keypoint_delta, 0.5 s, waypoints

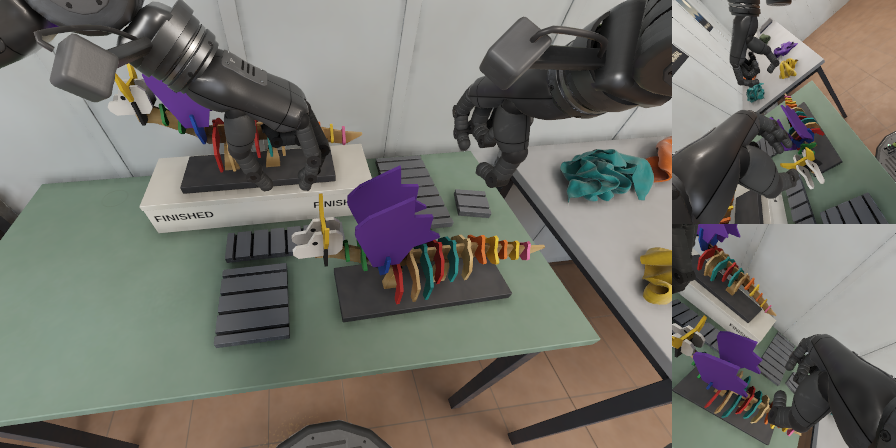R 163 231 298, -1 100 6, -21 -6 98, 18, tips 17 24 106, 17 70 108, 6 44 74, -10 40 66, -21 39 59. L -59 237 276, 6 100 1, -99 6 -16, 29, tips 15 -25 124, 24 -69 126, 6 -69 125, -10 -40 66, -21 -39 59. Base. Head -8 47. Camera 1400, 0 75 66, 100 0 0

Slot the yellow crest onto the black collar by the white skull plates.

done
